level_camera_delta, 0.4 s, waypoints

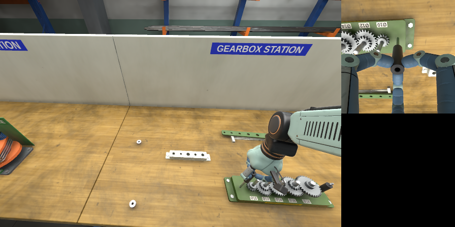R 296 493 217, 0 100 -1, -81 1 58, 15, tips 0 -16 131, 13 7 132, -14 8 131. Base. Camera 646, 0 66 75, 100 0 0

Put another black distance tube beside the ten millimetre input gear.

R500557500500500500485t500507496i490494493m510495493 B500500500
